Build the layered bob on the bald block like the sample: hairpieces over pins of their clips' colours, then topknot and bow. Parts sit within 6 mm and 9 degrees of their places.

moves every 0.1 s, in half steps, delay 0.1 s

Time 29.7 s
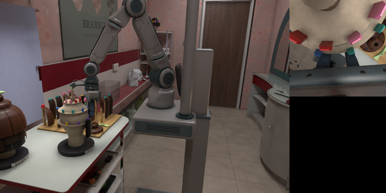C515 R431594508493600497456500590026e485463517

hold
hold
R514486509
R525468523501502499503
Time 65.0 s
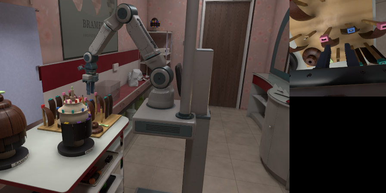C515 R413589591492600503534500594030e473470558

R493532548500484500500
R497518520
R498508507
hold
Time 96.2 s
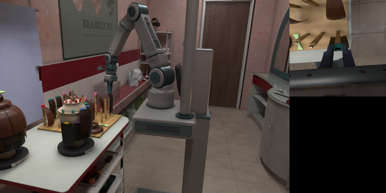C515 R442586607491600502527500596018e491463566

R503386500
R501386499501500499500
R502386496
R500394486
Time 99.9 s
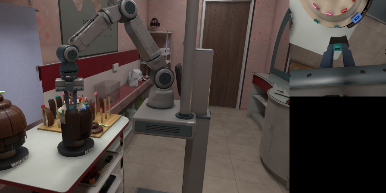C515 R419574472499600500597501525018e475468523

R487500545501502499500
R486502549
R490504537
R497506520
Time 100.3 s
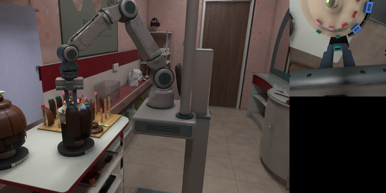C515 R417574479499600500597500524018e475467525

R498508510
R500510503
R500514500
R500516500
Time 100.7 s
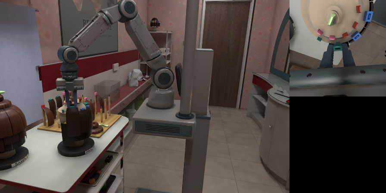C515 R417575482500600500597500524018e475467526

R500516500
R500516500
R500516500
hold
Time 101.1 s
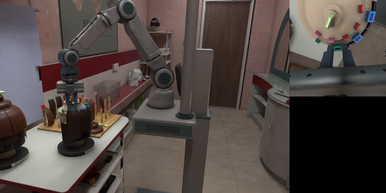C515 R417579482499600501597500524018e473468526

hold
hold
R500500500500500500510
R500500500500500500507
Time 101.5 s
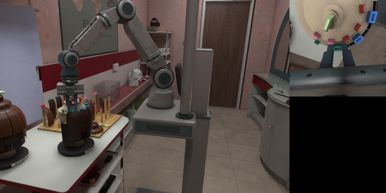C515 R417580482500600501597500524018e472469525

hold
hold
hold
hold
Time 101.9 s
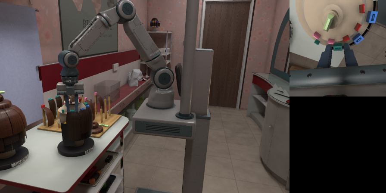C515 R417580482499600501597500524025e472469525

hold
R503476489
R505448485500498500504
R501422504500490500500
R495408535500482500500
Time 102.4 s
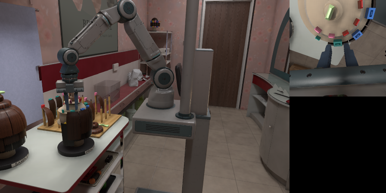C515 R417575480500600501597500525029e475467525

R490402556500478500500
R487406565501476501500
R482430574503470500500
R478458587503464500500
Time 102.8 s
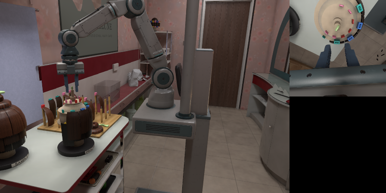C515 R416556489499600501592501538029e485461531

R473484597501462499500
R473502600500460500500
R469520598501460501500e489506538
R463534595501460501500
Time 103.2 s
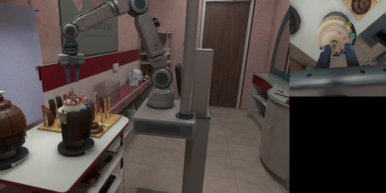C515 R411551508499600501579500561029e488460537

R461540592503460500500
R455542589501458501500
R451540585501458501500
R447542583501460501500
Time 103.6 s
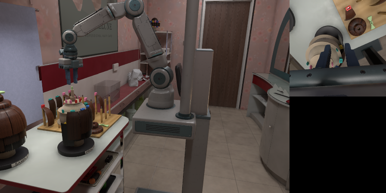C515 R403560529497600501556500583029e481464548

R440542582501462501500
R434544582501466504500
R428544579501474504500
R426544576500482503500
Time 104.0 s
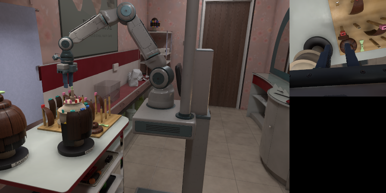C515 R391568547495600502533500595029e470472557

R420542570500490503500
R416544568
R413542566e435576534
R412542564503500503500e435582531
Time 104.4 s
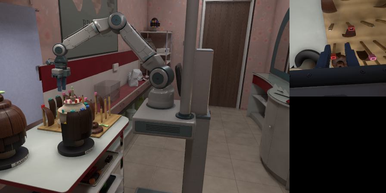C515 R375577562494600501526500596029e457486565

R409542561
R412540556501500504500
R428534543
R450524531
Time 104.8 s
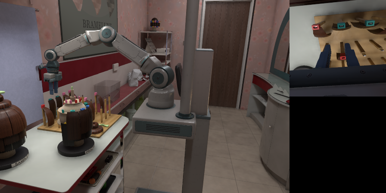C515 R357586574493600502526500596029e445504568

R476510515
R491502505
hold
hold
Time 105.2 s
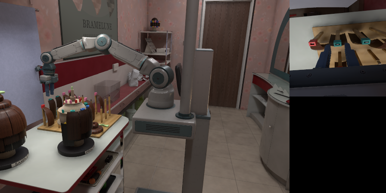C515 R352588577493600502526500597029e442509568

R499520499
R500536497
R501538499
R500522500
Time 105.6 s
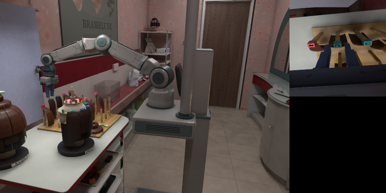C515 R352592577492600502526500596029e441510568

R501510499
hold
hold
R500500500499500501484
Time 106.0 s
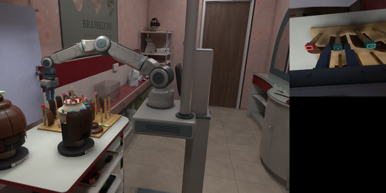C515 R352595577492600503526500596029e441511568

hold
hold
hold
hold
R500500500500500500493
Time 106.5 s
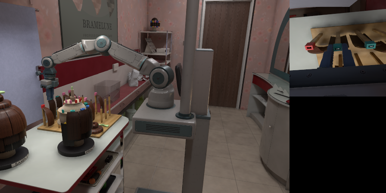C515 R352595577492600502526500596018e441511569

R500500500500500500504
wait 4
R501482501
R503458500
R506424500
R507402499
R504390499
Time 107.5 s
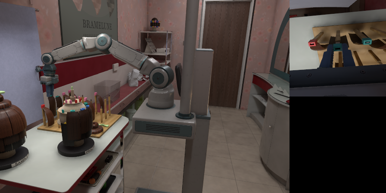C515 R353584577491600502526500596018e444505568

R501388499
R501388499
R506394497501496499500
R523422484501484499500
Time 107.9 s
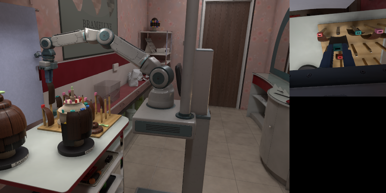C515 R353564577491600502526500596018e446500565

R536454468501470499500
R548484460499462499500e546444511
R551500458499460499500e545452513
R551510460500462497500e542456510
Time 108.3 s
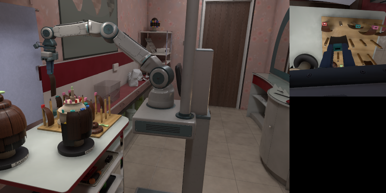C515 R360553571492600501509500600018e452491565

R549508459500462497500
R549506459500460497500
R551508460500460497500
R551508460501460499500
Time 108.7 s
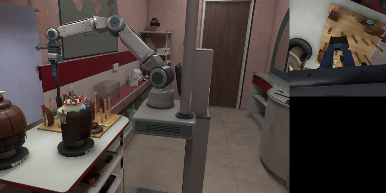C515 R370555563494600499481500598018e460483566

R549508459501462499500
R549508459501462499500
R548508460500460497500
R549508462500460497500
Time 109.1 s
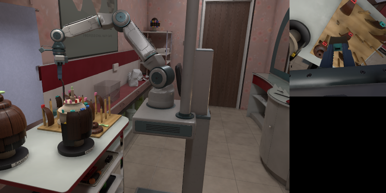C515 R381557553495600499452499588018e469475565

R549506462500460497500
R551508460501462499500
R549508459501462499500
R549508459501462499500
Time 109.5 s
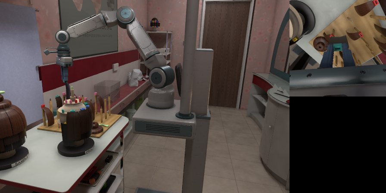C515 R391559545497600498430499571018e475471563

R549508462501460499500
R549508462501460499500
R549510462501460499500e523488498
R548514460501462499500e520490498
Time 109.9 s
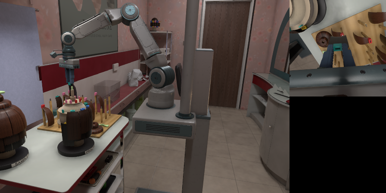C515 R399560538498600499414499552018e478468562

R548522460501462499500e516492496
R548538460501460499500e506496495
R548554463501462499500e496502498
R538554470501470499500e489506500
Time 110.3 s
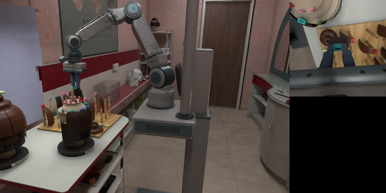C515 R410566528499600500403499523018e481467561

R526542478500480500500e489506500
R514522489500488500500e494502500
Re499500501
hold
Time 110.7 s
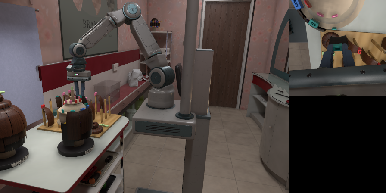C515 R415574524499600500401499510018e480467561

hold
R499502479
R500504459
R500504453
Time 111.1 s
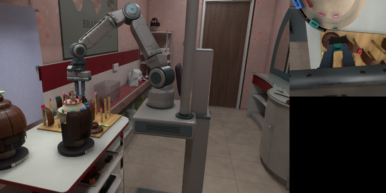C515 R415574523499600500400499510018e479467561

R499504467
R500504483
R500508492
R499510496
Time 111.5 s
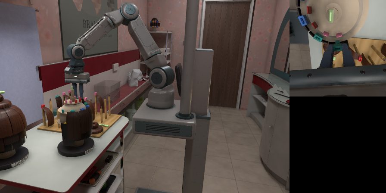C515 R415575516499600500400499510018e476468558

R499514499
R500514500
R501516501
R500516500
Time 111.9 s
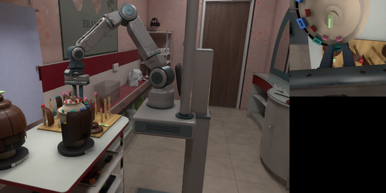C515 R415578515499600500400499510018e474470558

R500516500
R500510500
hold
hold
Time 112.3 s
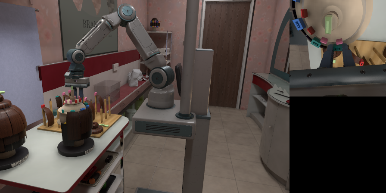C515 R415580515499600500400499510018e473470558

R500502500501500499510
R500502500501500499507
R500502500500500500500
hold
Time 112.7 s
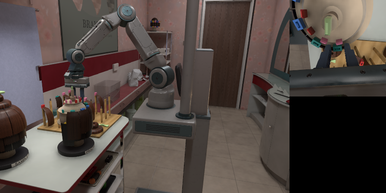C515 R414580515500600501400500510026e472470557

hold
hold
R501480516
R501462533500504500504
R494464555500516500500
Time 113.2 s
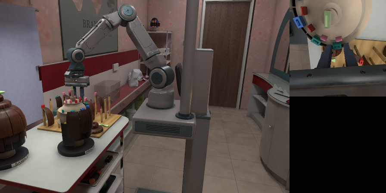C515 R414578517499600500400499510025e474470558

R487484570499530499500
R477502577497538500500
R477508577499540501500
R477510574499540501500e499510528
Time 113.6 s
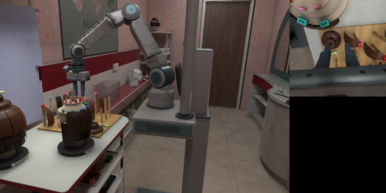C515 R412575531499600499405500530030e479468561

R474512571499540501500
R471514574499540501500
R468512571499538501500
R467510567499538501500
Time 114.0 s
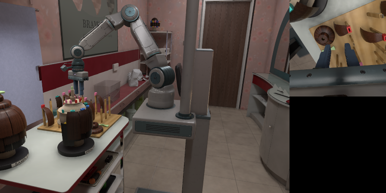C515 R407578546498600498417499556030e479470567

R464510567499540501500
R461512564499540501500
R459512561499540501500
R456512558499540501500
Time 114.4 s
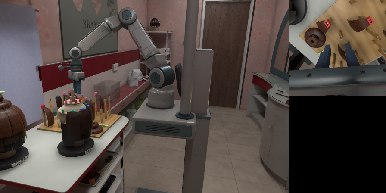C515 R399580562497600498438500579030e474475572

R452510557500540503500
R449512554500538503500
R445512552500538503500
R443512551499540501500
